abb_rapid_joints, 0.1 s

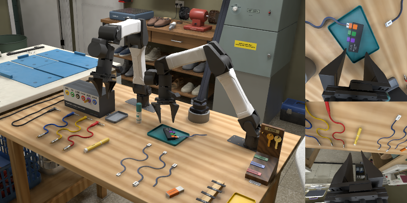R joints 17 12 76 71 89 -8, 409 -198 190, 34 11 -93, -42 90 -4, 28. L joints 78 34 79 75 104 -50, 205 -33 59, 21 18 -96, 77 -63 5, 54. Camera 1264 759 727, -71 -58 -40, -64 76 2
T_ROB_R: MoveAbsJ [17.0,11.9,75.7,71.4,89.5,-8.5], vmax, fine, tool0;
T_ROB_R: g_MoveTo 27.8;
T_ROB_L: MoveAbsJ [78.1,34.0,78.9,75.2,103.9,-49.9], vmax, fine, tool0;
T_ROB_L: g_MoveTo 53.7;

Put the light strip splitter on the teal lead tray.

T_ROB_L: MoveAbsJ [76.5,32.8,75.4,78.8,103.4,-48.1], vmax, fine, tool0;
